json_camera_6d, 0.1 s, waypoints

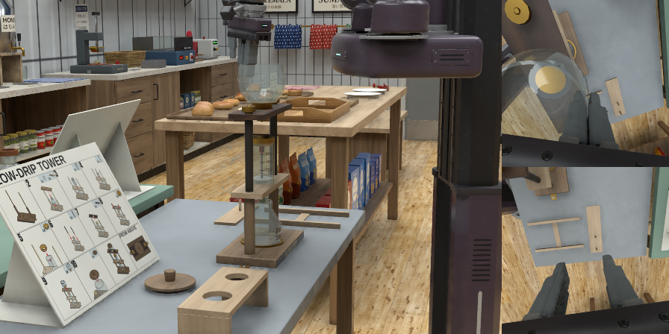R -19 -293 2056, 1 98 18, -97 -3 22, 44. L -10 -222 1827, -7 97 24, -69 -22 69, 6. Base. Camera 527, -1 -98 -18
{"right": {"position": [-0.019, -0.293, 2.056], "rotation": [-0.224, 0.175, -0.959, -0.975, -0.034, 0.221], "gripper": 0.044}, "left": {"position": [-0.010, -0.222, 1.827], "rotation": [-0.720, 0.116, -0.684, -0.690, -0.223, 0.688], "gripper": 0.006}, "base": [0.000, 0.000, 0.000]}

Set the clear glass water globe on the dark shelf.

{"right": {"position": [-0.019, -0.294, 2.055], "rotation": [-0.224, 0.176, -0.959, -0.975, -0.034, 0.221], "gripper": 0.044}, "left": {"position": [-0.010, -0.208, 1.828], "rotation": [-0.719, 0.116, -0.685, -0.691, -0.220, 0.689], "gripper": 0.000}, "base": [0.001, 0.000, -0.001]}
